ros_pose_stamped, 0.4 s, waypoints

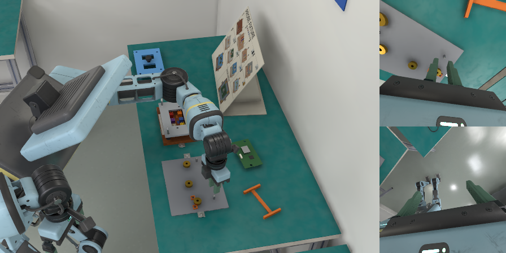R 328 -281 347, 0 0 -100, 0 -100 0, 110. L 573 201 66, 0 0 -100, 69 -72 0, 22. Base. Camera 785 -789 1337, -21 68 -70, 96 29 0
right_pose: {position: {x: 0.3284, y: -0.2811, z: 0.3469}, orientation: {x: 1.000, y: 0.000, z: 0.000, w: 0.000}}
right_gripper: {position: 0.1100}
left_pose: {position: {x: 0.5728, y: 0.2006, z: 0.0663}, orientation: {x: -0.927, y: -0.375, z: 0.001, w: 0.001}}
left_gripper: {position: 0.0225}
base: {forward: 0.0000, left: 0.0000, turn_left: 0.000}

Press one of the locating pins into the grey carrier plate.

right_pose: {position: {x: 0.3283, y: -0.2808, z: 0.3470}, orientation: {x: 1.000, y: 0.000, z: 0.000, w: 0.000}}
left_pose: {position: {x: 0.5754, y: 0.1955, z: 0.0507}, orientation: {x: -0.932, y: -0.363, z: -0.002, w: 0.001}}
base: {forward: 0.0000, left: 0.0001, turn_left: 0.000}
